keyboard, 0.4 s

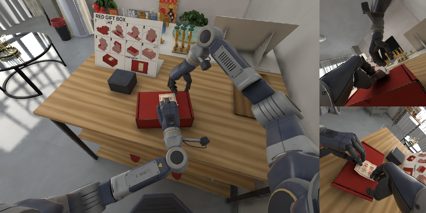R 93 462 449, 18 98 -9, -98 19 5, 30, tips 15 25 124, 21 69 125, 4 70 125, -13 70 122, -28 72 109. L 42 481 378, -6 57 82, 13 82 -56, 0, tips 15 -41 123, 21 -51 125, 4 -53 125, -12 -47 121, -28 -50 110. Base. Head -3 52. Camera 594, 0 79 61, 100 0 0

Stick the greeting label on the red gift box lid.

R> a31 f24 s3 x1 L> f5 s2 thumb 0 1 1 index 0 1 0
